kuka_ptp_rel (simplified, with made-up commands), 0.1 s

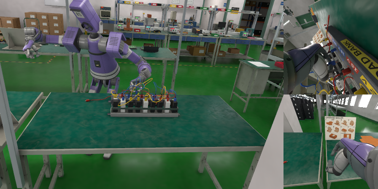R joints -20 81 68 124 100 -65 38, 417 -300 264, -1 49 -87, 100 -2 -2, 9, tips 18 30 106, 18 64 108, 7 43 74, -10 40 66. L joints -29 23 51 128 109 -37 -144, 318 433 90, 86 41 -32, -40 91 8, 2, tips 17 -34 107, 18 -57 109, 6 -45 63, -10 -43 56. Torso joints 410. Base. Camera 1675 766 692, -89 -19 -40, -24 97 7

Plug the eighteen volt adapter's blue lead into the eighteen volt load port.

R: GRIP(8.8)
L: PTP_REL {A1 0.47, A2 -0.23, A3 -0.63, A4 -0.62, A5 0.51, A6 -0.40, A7 -0.03}
L: GRIP(0.0)
